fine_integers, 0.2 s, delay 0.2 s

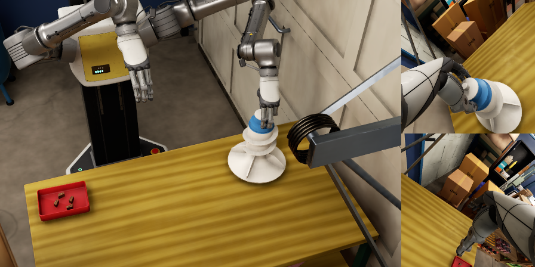R 614 12 528, 0 0 -100, 100 0 0, 104, tips 9 -10 133, 25 112 135, 7 113 135, -11 113 131. L 585 435 246, -2 0 -100, -97 23 2, 65, tips 12 -9 134, 25 -91 135, 6 -91 135, -11 -45 66. Base. Camera 1824 -238 1544, -67 24 -70, 33 95 1
61421,1167,52758,22208,22220,-42,10370,876,-997,13307,2489,11224,13492,653,11267,13535,-1138,11307,13135,58541,43488,24560,19470,-24488,-159,6522,1185,-943,13386,2542,-9118,13525,635,-9051,13510,-1069,-4526,6581,0,0,0

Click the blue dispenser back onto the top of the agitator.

61427,1159,52752,22220,22229,-25,10370,877,-993,13308,2491,11222,13493,654,11266,13535,-1140,11305,13136,58555,43513,25209,19468,-24487,-164,6915,1154,-856,13395,2523,-9393,13573,634,-9320,13513,-1069,-4326,7081,-1,-3,0
